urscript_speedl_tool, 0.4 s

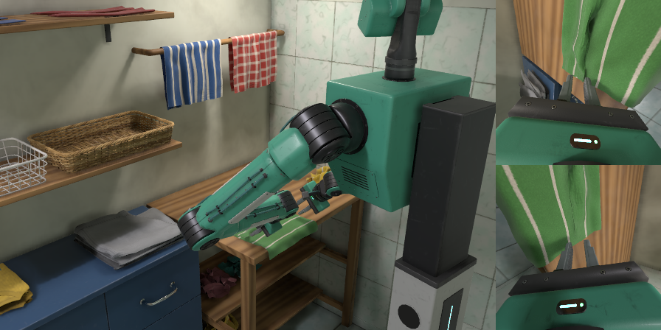R 193 848 1627, -51 71 48, -51 -70 50, 23. L 9 849 1470, -51 72 48, 52 70 -49, 22. Base. Camera 894, 0 38 92, 100 0 0

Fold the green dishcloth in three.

speedl(in_tool([0.005, 0.002, -0.034, -0.07, 0.00, -0.01]), a=5) # right
rq_move(197) # right
speedl(in_tool([-0.001, 0.008, -0.042, 0.08, -0.02, -0.01]), a=5) # left
rq_move(196) # left
set_base([0.000, 0.000, 0.000])
